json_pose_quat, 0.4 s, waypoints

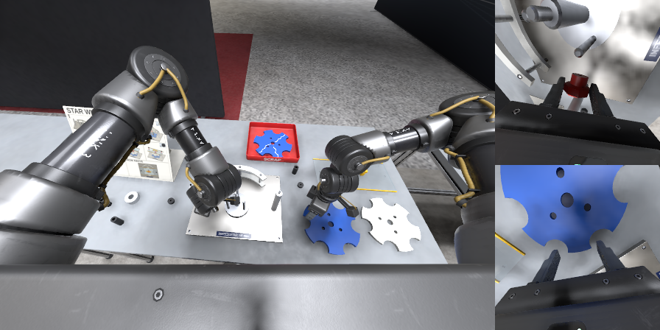R 352 -246 54, 0 0 -100, -83 56 0, 70. L 383 140 69, 37 16 -91, -89 33 -30, 46. Base. Head 0 54. Camera 123 0 650, 58 0 -81, 0 -100 0
{"right": {"position": [0.352, -0.246, 0.054], "rotation": [0.000, -0.468, 0.884, 0.000], "gripper": 0.070}, "left": {"position": [0.383, 0.140, 0.069], "rotation": [0.201, -0.577, 0.790, -0.046], "gripper": 0.046}, "base": [0.000, 0.000, 0.000], "head": [-0.001, 0.948]}

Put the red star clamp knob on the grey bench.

{"right": {"position": [0.351, -0.246, 0.055]}, "left": {"position": [0.358, 0.128, 0.149], "rotation": [0.151, -0.624, 0.766, -0.038], "gripper": 0.036}}
